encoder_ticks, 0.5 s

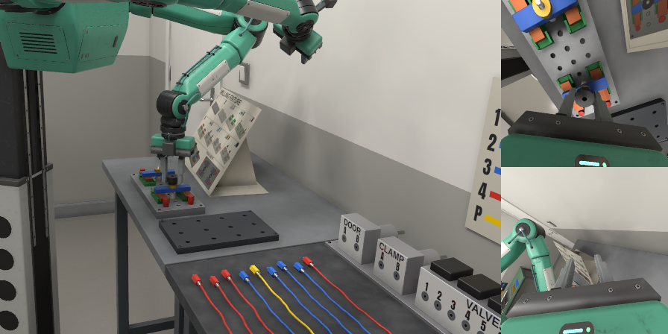R joints 94 32 -99 90 -35 39 -27, 630 40 449, -3 88 -48, 83 -25 -51, 40. L joints 79 15 -134 122 52 -59 -149, 309 69 80, 0 0 -100, 100 0 0, 34. Torso joints 915. Base. Camera 727 -1286 549, -14 95 -29, 98 16 6
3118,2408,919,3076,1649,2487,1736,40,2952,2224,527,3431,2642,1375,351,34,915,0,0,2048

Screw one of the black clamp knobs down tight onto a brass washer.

3118,2409,919,3077,1649,2486,1736,40,2827,2313,670,3427,2622,1247,904,46,915,0,0,2048
